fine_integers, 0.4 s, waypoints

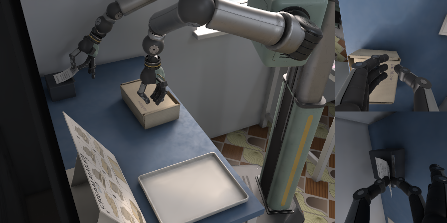R 849 -244 915, 60 22 -77, -72 -27 -64, 0, tips 0 -10 143, 23 86 141, 0 1 144, -23 90 140. L 518 63 951, 4 2 -100, 91 40 4, 13, tips 0 16 145, 23 -14 147, 0 -14 147, -23 -14 147. Base. Camera 548 1230 1820, -6 -78 -62, -100 7 1
84895,-24386,91522,-20758,14368,-5205,0,0,-1007,14324,2303,8589,14144,0,125,14427,-2303,8951,13962,51789,6275,95066,17046,26105,596,1255,0,1591,14480,2303,-1426,14681,0,-1434,14670,-2303,-1448,14668,0,0,0

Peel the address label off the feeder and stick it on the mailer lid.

84954,-24380,97944,-20768,14371,-5182,0,0,1611,12723,2303,8012,14412,0,-3380,11626,-2303,8404,14240,51845,6288,95019,17050,26112,594,1285,0,1581,14487,2303,-1452,14692,0,-1453,14680,-2303,-1398,14620,-9,11,1
